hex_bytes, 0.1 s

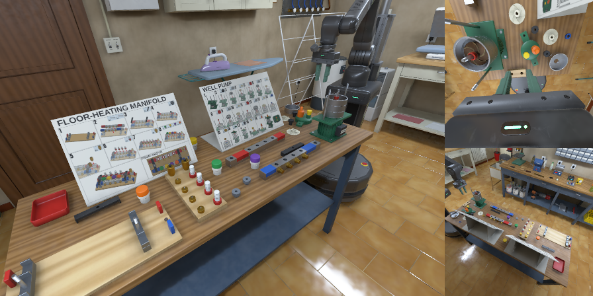R 468 271 1048, 0 100 1, -57 0 82, 32. Base. Camera 1297, -2 52 85, 100 4 0

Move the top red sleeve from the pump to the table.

8546FC789800800800B4D800800800
